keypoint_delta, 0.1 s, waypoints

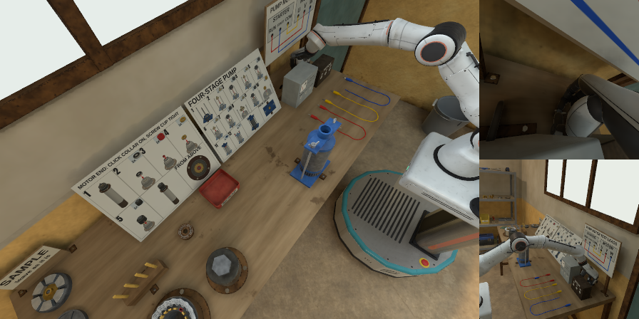R 262 799 1031, 9 99 -8, -31 11 94, 1, tips 24 51 154, 26 82 156, 9 64 89, -14 61 80, -31 59 72. Base. Camera 802, -7 84 53, 100 8 0

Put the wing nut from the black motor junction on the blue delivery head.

R499500500501501505503500496t501504498i501495498m500500500r500500500l501499501 B500500500
